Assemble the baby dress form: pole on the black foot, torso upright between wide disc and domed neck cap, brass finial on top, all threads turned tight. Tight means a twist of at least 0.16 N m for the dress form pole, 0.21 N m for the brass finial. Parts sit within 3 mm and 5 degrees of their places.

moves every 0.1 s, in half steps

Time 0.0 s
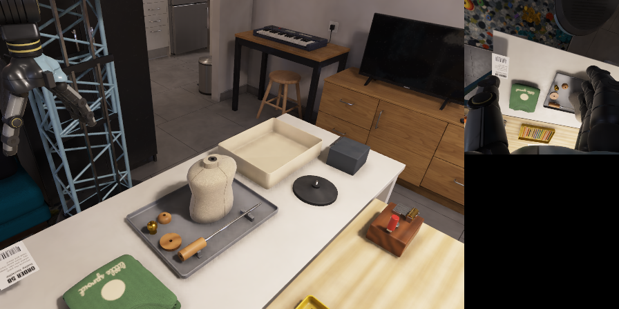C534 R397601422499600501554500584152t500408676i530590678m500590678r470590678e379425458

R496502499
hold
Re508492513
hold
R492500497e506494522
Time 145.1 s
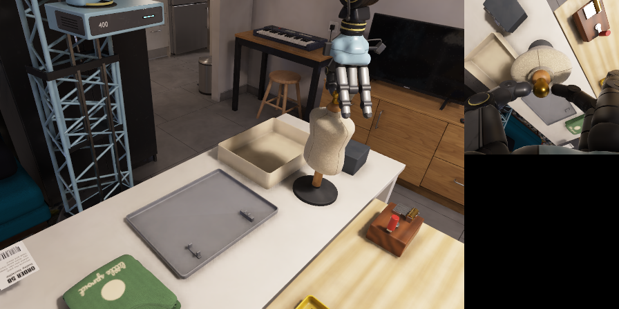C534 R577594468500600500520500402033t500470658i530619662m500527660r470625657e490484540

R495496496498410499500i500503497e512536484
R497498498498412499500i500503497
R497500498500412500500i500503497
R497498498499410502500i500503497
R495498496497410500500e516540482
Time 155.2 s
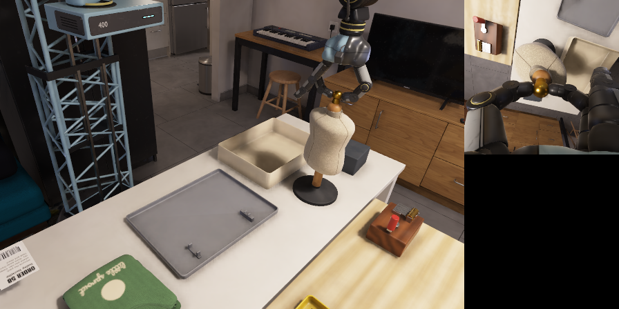C534 R577594468500600500416500554022t500475657i530602674m500520660r470598675e489483539

R496500499500508500500
R496500499500508500500
R497500498498508499500
R497500498500508497500e526558509
R495502496501508498500
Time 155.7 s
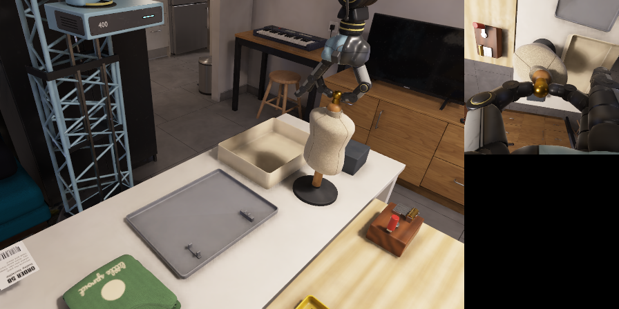C534 R577594468501600500420501560022t500475657i530602674m500520660r470598675e490484541

R495502496500508500500e528570515
R495500496500508500500e530576519
R497500500500506500500e529576521
R494502498500508500500e528576515
R494502495500508500500e527580517
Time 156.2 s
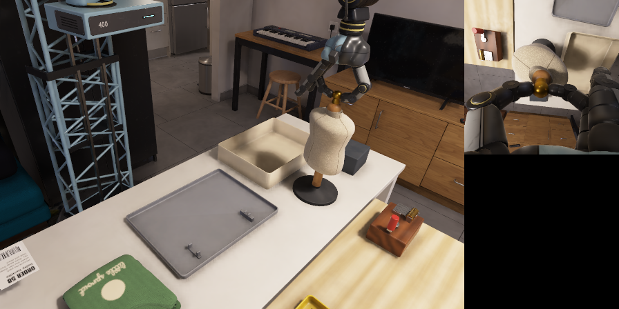C534 R576594468500600500425500566022t500475657i530602674m500520660r470598675e493490546

R495502496500508500500e529590518
R497502498500506500500e525590520
R491504491500510500500e527600514
R484508484502512501500e526622511
R484506484502512501500e526642509
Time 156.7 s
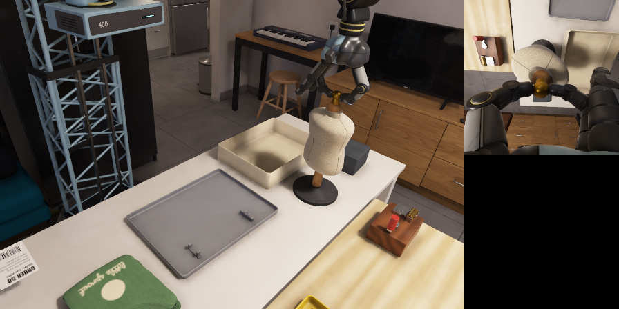C534 R576594467500600500431500572022t500475657i530602674m500520659r470598675e497505554

R495504496500506500500e519648511
R503502510e510624507
R502502511e504578495
R497500500501500498500
hold
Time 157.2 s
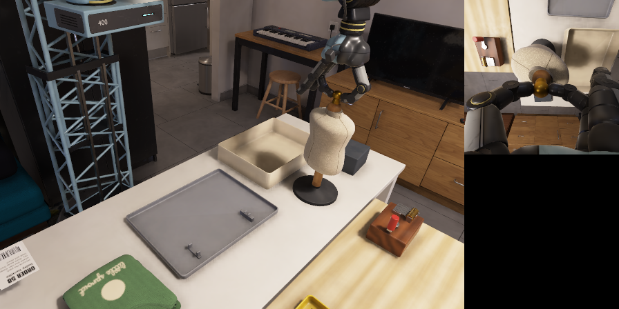C534 R577594468500600500432500573022t500475657i530602674m500520660r470598676e500526558

hold
Rt500504498i500504497m500492496r500499500
R495498496500494500500t500501500i500502499m500497499r500499500
R496498499500466500500t500499500i500501500m500500501r500501500
R497498498498436499500m500501500r500501500
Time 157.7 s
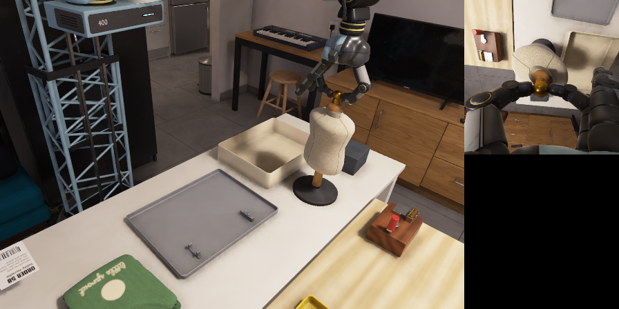C534 R577594468500600500421500562024t500474658i530602674m500521660r470598675e500525558

R497498498498420499500t500499500e501516481
R495498496498416499500m500501499
R495502496499416502500t500496500i500504497m500504499r500505497
R497500498500416500500t500495500i500504498m500505500e499514477
R497498498498416499500i500502499
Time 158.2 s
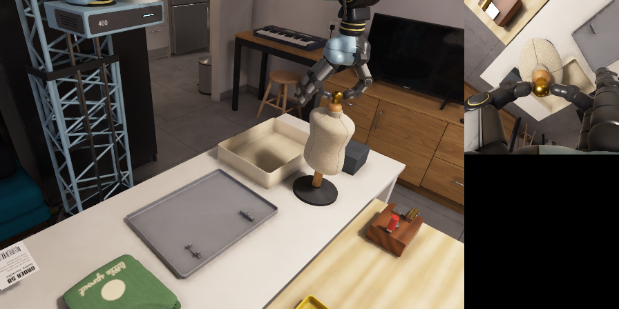C534 R577594468500600500400500491033t500470657i530605672m500526660r470602673e500525558

R496498499498416499500t500499500i500511493m500502500r500512492e501518486
R496496499497416500500t500501500i500511492r500516489
R495502496499418502500i500508494r500516489e500518476
R498502496500418500500i500511491r500512491
R497498498500418500500i500510492r500508494e500518480
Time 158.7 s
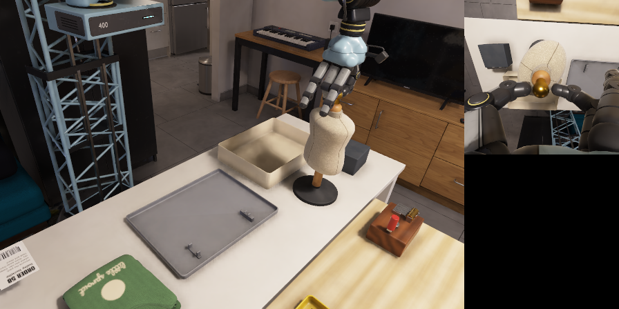C534 R577594468500600500434500425033t500470657i530618662m500527660r470621660e500525558

R496496499500416500500
R494502498499416502500e500518480
R497502498498416499500i500502498r500501499
R497498498498418499500i500501499e501514481
R496496499500418500500
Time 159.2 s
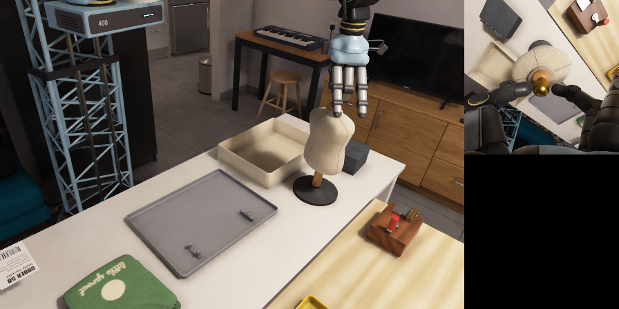C534 R577594468500600500503500400033t500470657i530624657m500527660r470624658e500524558

R495500496499418502500e501520478
R497498498500416500500
R497502500500416500500e498518482
R496502499498416499500
R497498498497418500500e500520483
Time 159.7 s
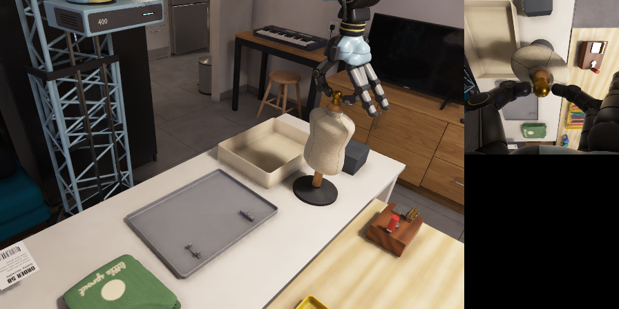C534 R577594468501600500571500430033t500470657i530624657m500527660r470623658e500525558

R497496498499418502500
R497498498500416500500
R497498498500416500500e498514482
R496498499498418499500
R494502501499418502500e499522484
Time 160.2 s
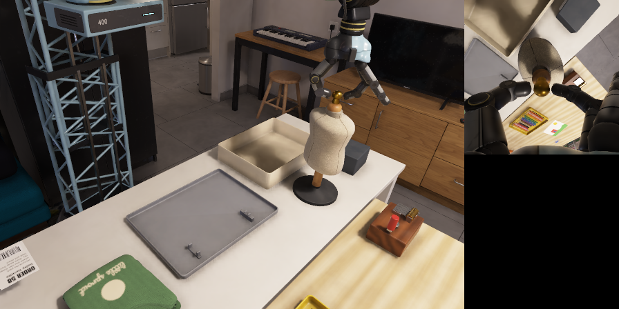C534 R577594468500600500600500490033t500470657i530625657m500527660r470623658e500525558

R497500498500416500500
R495500496499416502500
R496500499500418500500e498514479
R497496500498418499500
R496498499498416499500e501518481
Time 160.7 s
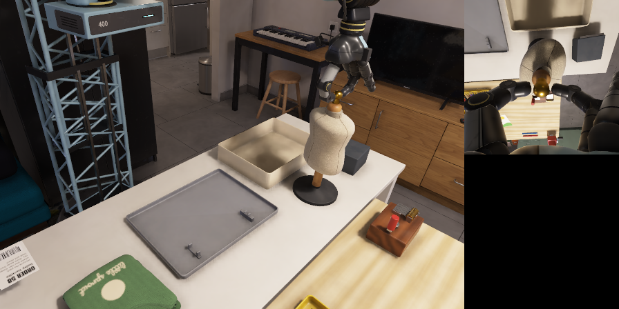C534 R577594468501600500574499567033t500470657i530625657m500527660r470623658e500524558

R497496498497416500500
R494502498499418502500e502520477
R497500498499418502500
R494502498499418502500e501516478
R494500498498416499500e501518486
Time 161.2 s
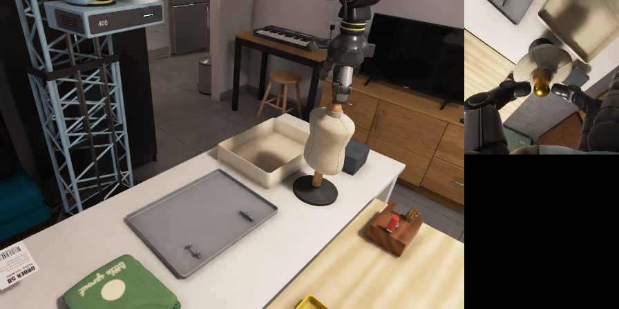C534 R577594468500600500508500600033t500470657i530625657m500527660r470623658e500524558

R496498499500416500500
R497498498500418500500e500514476
R495500496500442500500
R495500496498468499500
R497496498500486500500
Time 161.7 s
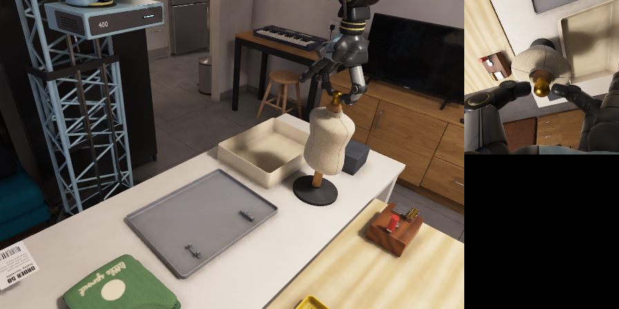C534 R577594468500600500457500590033t500470657i530625657m500527660r470623658e500524558

R491502491499494502500e499468470
R491502489499492502500e494424464
R497494498501486498500e486402458
R494496501500484500500e485420450
R497496498500482500500e482440446
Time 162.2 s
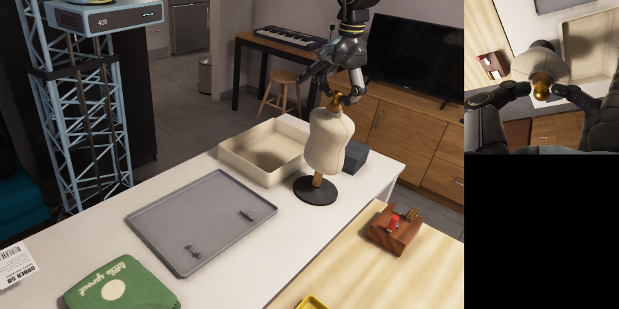C534 R576595468499600501453499588033t500470657i530625657m500527660r470623659e497502552

R502492501498482499500e484454447
R502490501498482499500e488476452
R499492502498484499500e495496459
R496500499500486500500e500514463
R497500498500486500500e501518464
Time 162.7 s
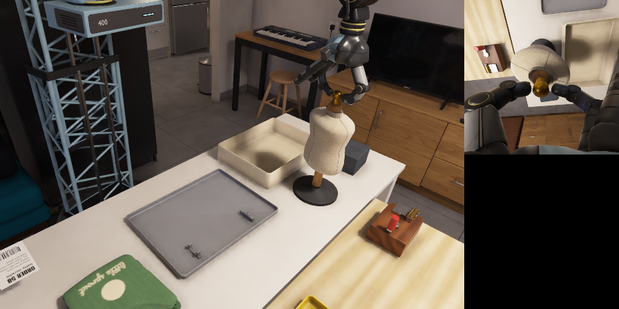C534 R577594468500600500441500581033t500470657i530625657m500527660r470623659e491485542

R494498495500486500500e502520460
R497496498501486498500e501522464
R494500498501486498500e506528467
R497500498500486500500e507532470
R496500499500486500500e509534470
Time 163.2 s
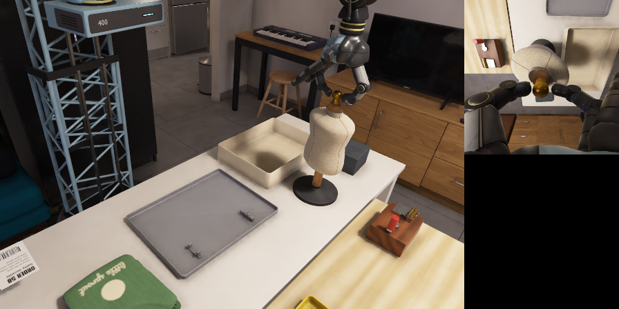C534 R576594468500600500434500575033t500470657i530625657m500527660r470623659e486477533

R497498498500486500500e508536471
R494500498501488498500e510538473
R494500498501486498500e512540467
R495500496500478500500e504538454
R495500496500472500500e499538440
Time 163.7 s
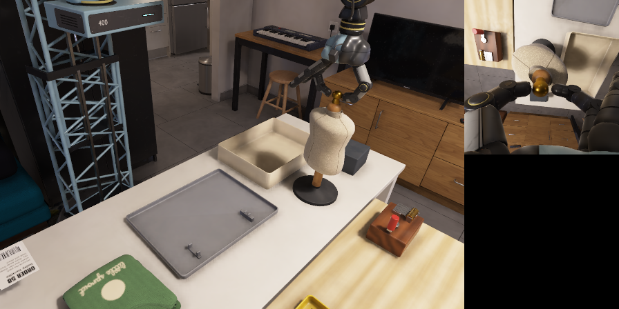C534 R577594468500600499423500563033t500470657i530625657m500527660r470623659e481473522

R495500496501472498500e498542434
R495498496501472498500e498548437
R494500498500472500500e502556440
R496502499500474500500
R496502499503474500500
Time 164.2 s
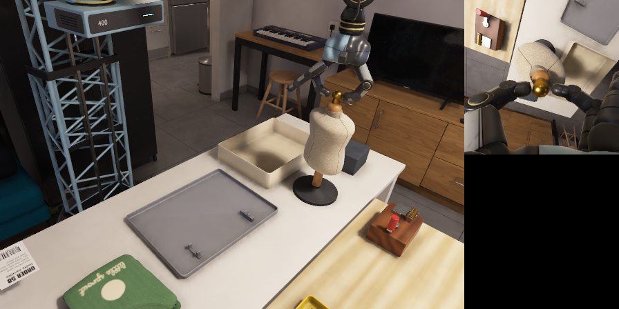C534 R577594468500600499409500542033t500470657i530625657m500527660r470623659e471471503

R496500499503474500500
R495498494501482498500
hold
hold
hold
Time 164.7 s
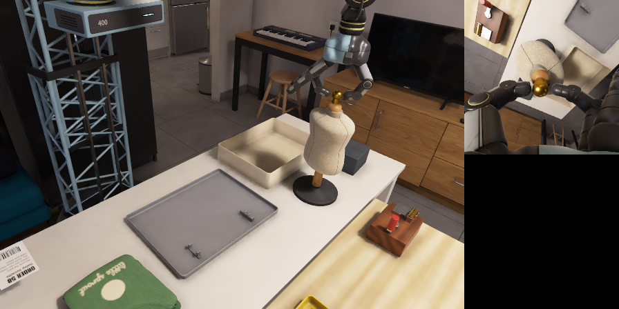C534 R577594468500600500405500532033t500470657i530625657m500527660r470623659e466475491

hold
hold
R497502498t500503500m500497500
R498504499t500505500m500495500e546558518
hold
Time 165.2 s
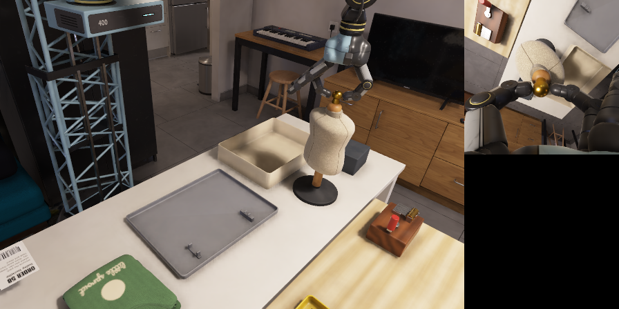C534 R577594468500600500405500532027t500473657i530625657m500524660r470623659e466475491

Rt500504500m500495500
Rt500498500m500495500
Rt500499500m500498499r500501499
Rt500502498i500496503m500494497r500498501
R496500499500506500500t500506497i500493506m500491495r500494505
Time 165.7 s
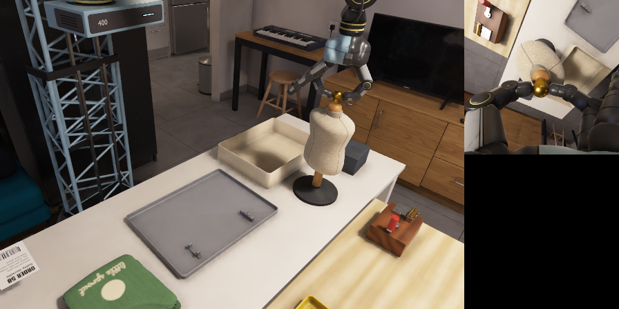C534 R577594468500600500405500532025t500473658i530624658m500521660r470622660e466475490

R496500499500538500500t500507497i500493506m500491495r500492506
R496500499500572500500t500508498i500492506m500490496r500493505
R497498500501590498500i500492506r500495503
R497498498501594498500i500492506m500490496r500499501
R497500498503594500500i500492505
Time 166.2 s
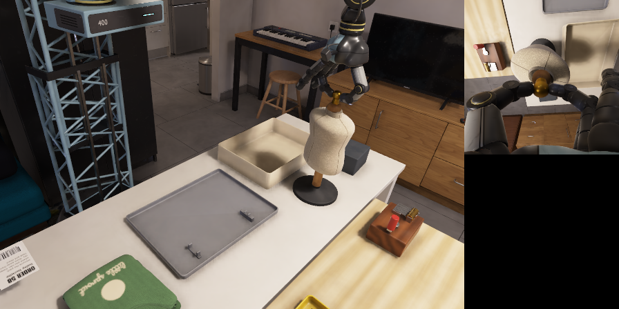C534 R577594468500600500447500585022t500475657i530611668m500521660r470606672e468473495

R497500498502592501500i500492505m500489495r500503498
R496500499500592500500i500493504
R496500499500594500500t500506497i500492504
R496500499501594498500
R497500498503592500500i500494503r500502499
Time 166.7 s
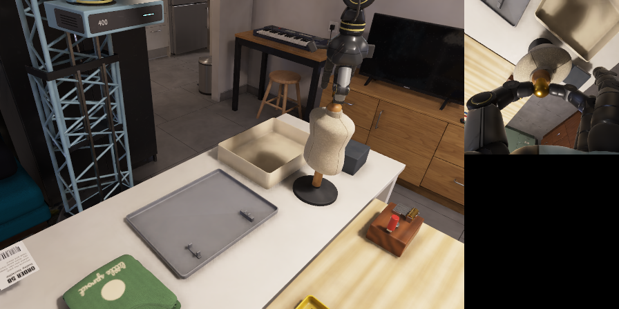C534 R577594468500600500529500596022t500475657i530600674m500521660r470606672e471472502

R497500498502592501500i500495502
R497500498500594500500
R497500498500594500500
R495500496501592498500
R495500496501592498500
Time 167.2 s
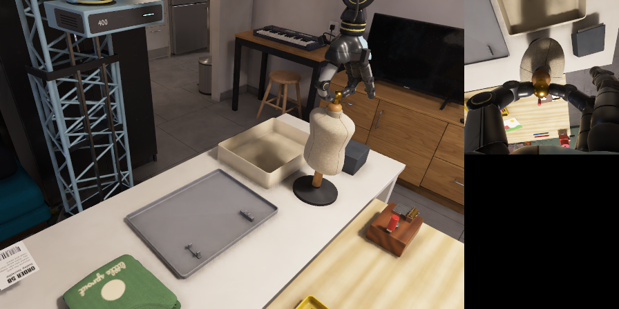C534 R577594468500600500591500542022t500475657i530595676m500521660r470608670e474472509

R495500496501594498500
R497500498502594501500
R495500496503592500500
R495500496501592498500
R494500498501594498500
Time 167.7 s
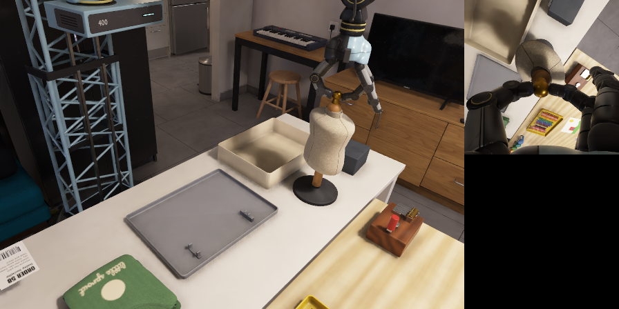C534 R577594468501600500592499460022t500475657i530595676m500521660r470608670e478472515

R495500496502594501500
R495500496502592501500e548566542
R494500498500592500500
R494500498501594498500
R495500496501594498500
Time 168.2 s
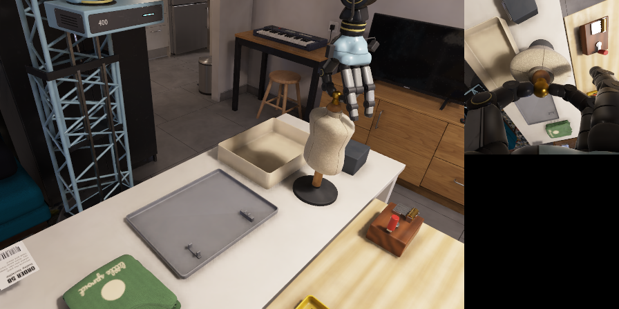C534 R577594468500600500530500405022t500475657i530595676m500521660r470608670e481474523

R494500498501592498500
R494500498500592500500
R494500498501594498500
R494500498501594498500
R494500498501594498500
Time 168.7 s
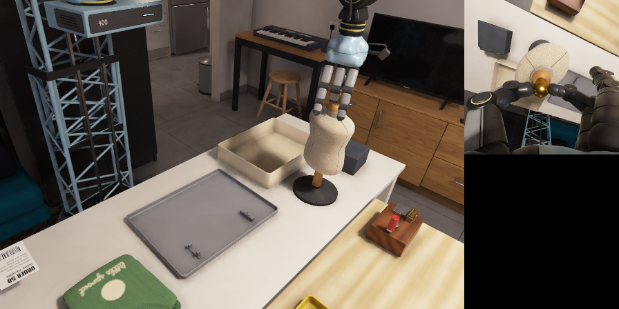C534 R577594468500600500449500414022t500475657i530595676m500521660r470608670e484476529

R494500498503592500500
R496500499503592500500
R496500499500592500500e537570531
R496500499500592500500
R496500499500590500500
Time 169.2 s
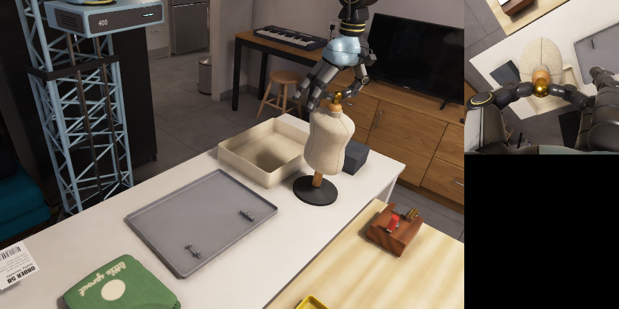C534 R577594468500600500402500481022t500475657i530595676m500521660r470608670e487479535

R494500498501590498500
R496500499501588498500
R496500499501578498500
R497500498500550500500e527564514
R497500498500524500500
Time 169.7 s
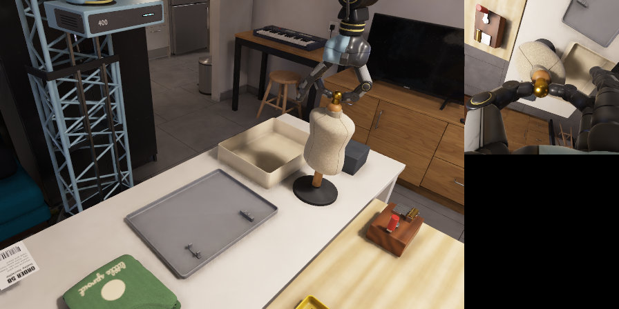C534 R577595468500600500409500542022t500475657i530595676m500521660r470608670e489483540

R497500498500514500500
R495500496501512498500
R497500498501512498500
R497500498500512500500
R497500498500514500500
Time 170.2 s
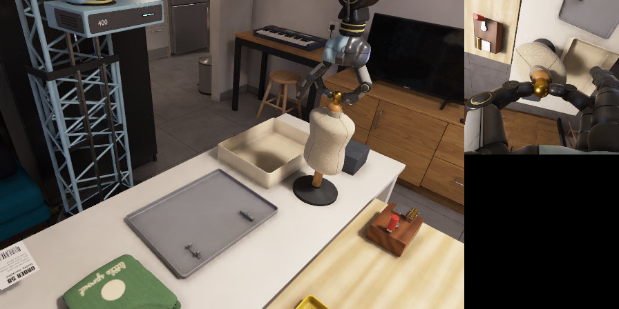C534 R577595468500600500415500552022t500475657i530595676m500521659r470608670e490484540

R496500499498514499500
R496500499498514499500
R497500498500512500500e521560508
R495500496500512500500e527570514
R496500499500512500500e531580525
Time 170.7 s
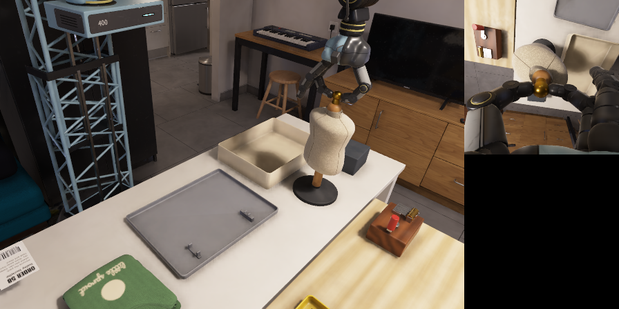C534 R577595468500600500422500562022t500475657i530595676m500520659r470608670e491486543

R494502498500514500500e533592529
R495502496501514498500e537606531
R495502496501514498500e534616535
R492502494500512500500e533630529
R495502496500510500500e528640523
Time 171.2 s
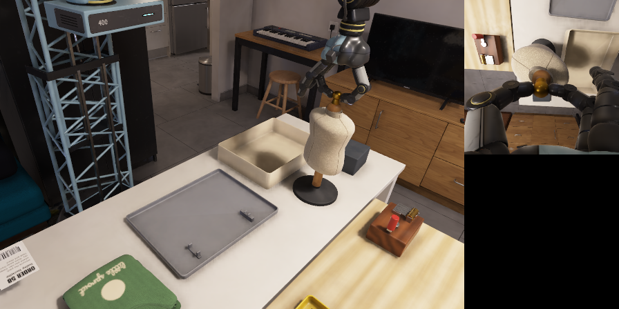C534 R576594468500600500430500571022t500475657i530595676m500521660r470608670e497503553

R497500500e518618513
hold
hold
hold
hold
hold
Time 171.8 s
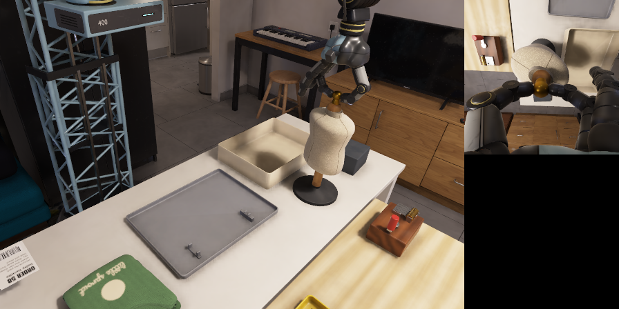C534 R577595469500600500431500572022t500475657i530595676m500520660r470608670e499514557

hold
R497500500
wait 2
Ri500499500m500490496
R496498499t500503499m500495498
R497498498500494500500t500499500i500501500m500499500
R497498498498464499500i500501500m500501500e499494477
R495498496498432499500t500499500e493456465
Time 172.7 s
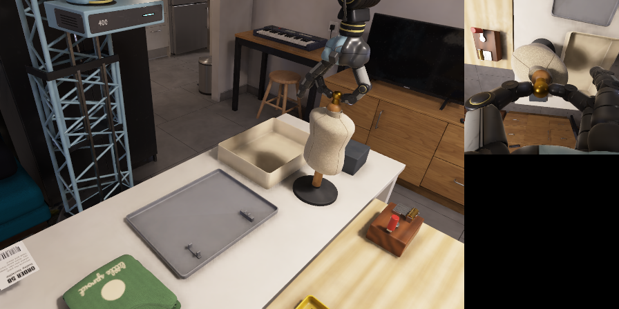C534 R577595469500600500420500560025t500473657i530595676m500522660r470608670e499512557

R495494496498414499500m500501500e487436453
R496492495498412499500t500499500m500502500e486446448
R498492496498412499500t500496500m500504500
R498494496498412499500t500496499
R497498498497414500500t500497500i500503498r500502499
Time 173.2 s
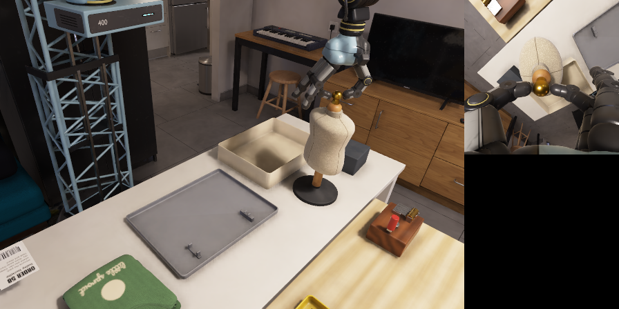C534 R577594469500600500401500484032t500470657i530595676m500525660r470608670e494493549

R497498498497414500500t500501500i500515492m500502500r500509493
R495496496498412499500t500501501i500520488r500512491e509532484
R495498496500412500500i500519488
R497500498500412500500i500515489r500507494
R497500498500410500500r500505496
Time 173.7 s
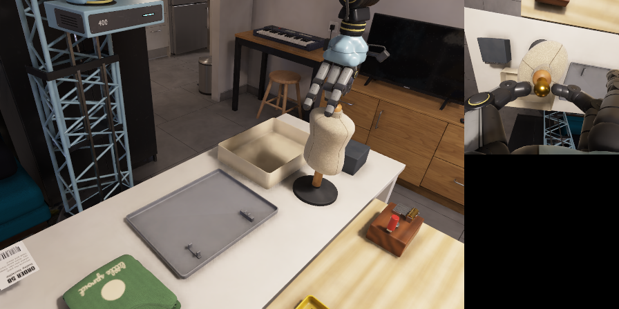C534 R577594468500600500442500418033t500470658i530619661m500527660r470619662e493489546

R495498496498410499500i500507495r500506495
R495498496498410499500e510534483
R497498498500412500500
R497498498500412500500
R497498498498410499500
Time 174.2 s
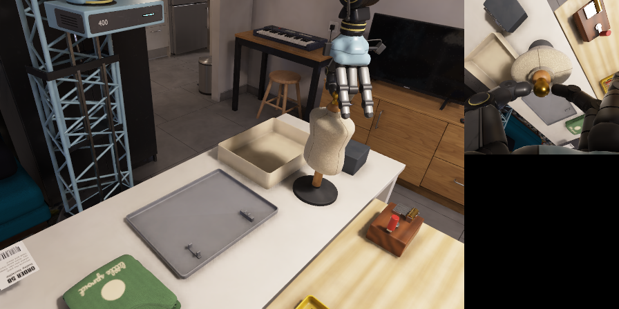C534 R577594468500600500520500402033t500470658i530624657m500527660r470624658e490485541

R495498496498410499500e512536484
R497498498500410500500
R497500498499412502500
R497500498500412500500
R494498498500412500500e513542485
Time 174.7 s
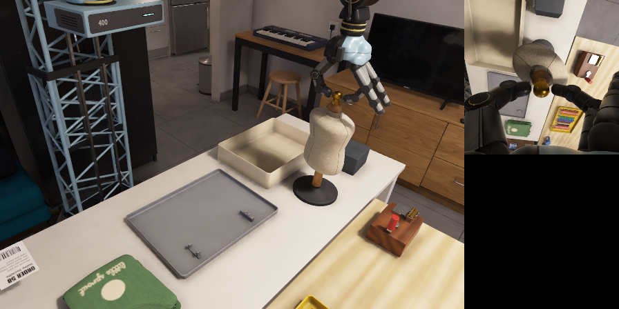C534 R577594468500600500580500441033t500470658i530624657m500527660r470624658e488481536

R495496496498410499500
R497500500498410499500
R497500498500410500500
R495500496500412500500
R495498496500410500500e517544487
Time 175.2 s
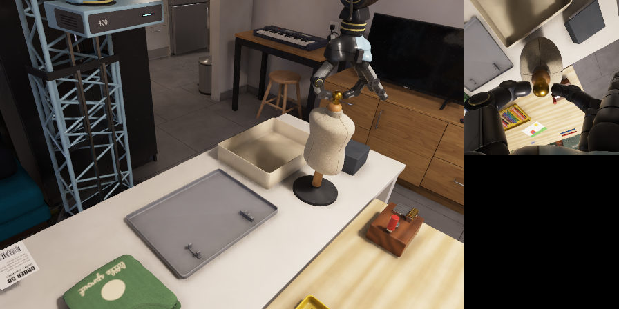C534 R577594468500600500597500526033t500470658i530624657m500527660r470624658e485477531

R494498498498408499500
R496500499498408499500
R495500496500408500500
R495498496500408500500
R496498499500408500500e518548488
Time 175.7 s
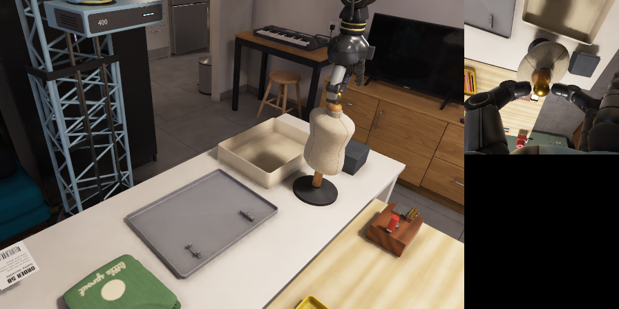C534 R577594468500600500545500589033t500470658i530624657m500527660r470624658e482474525

R496500499498406499500
R494502498498406499500
R494500495500408500500
R495498496500408500500
R497498498500408500500e523552489
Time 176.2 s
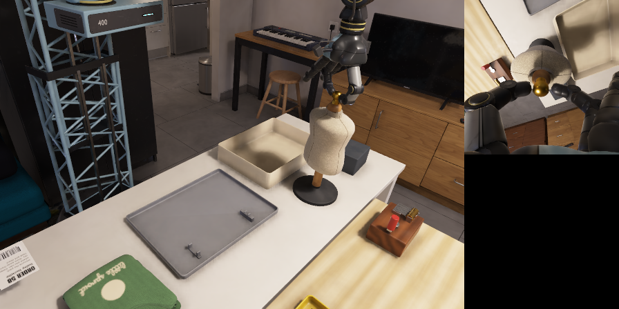C534 R577594468500600500463500593033t500470658i530624657m500527660r470624658e479472518

R497500498498408499500
R496500499498416499500
R495500496500442500500
R495500496500464500500
R494502498500472500500e526554494
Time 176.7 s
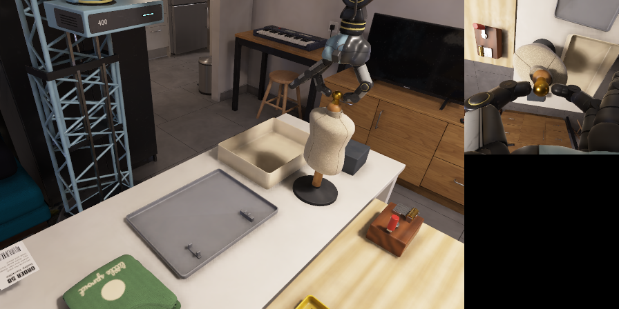C534 R577594468500600499418500558033t500470658i530624657m500527660r470624658e476471513

R494502501500474500500e515554472
R494502498500474500500e508560451
R495502494503474500500
R495500496503474500500
R496500499501474498500
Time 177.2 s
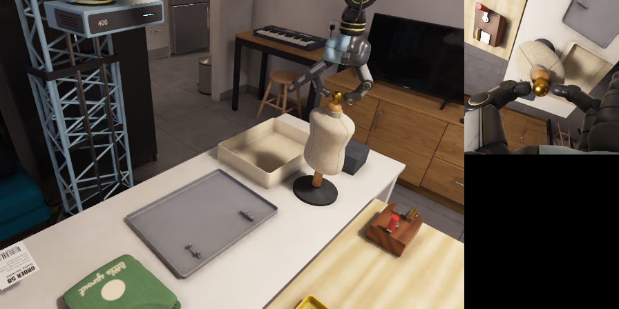C534 R577594469500600500407500536033t500470658i530624657m500527660r470624658e469473498

R496500499501482498500
R495500494
R498498499500498500500
hold
hold
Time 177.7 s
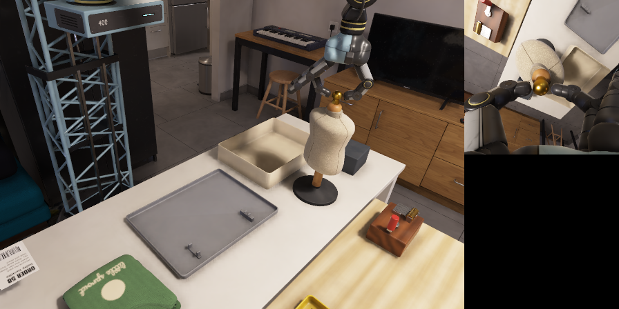C534 R577594468500600500405500531033t500470658i530624657m500527660r470624658e466476490

R495504496t500501500m500499500
R495506496t500505500m500495500
hold
Rt500505500m500495500
Rt500498500m500495500
Rt500501499m500495498
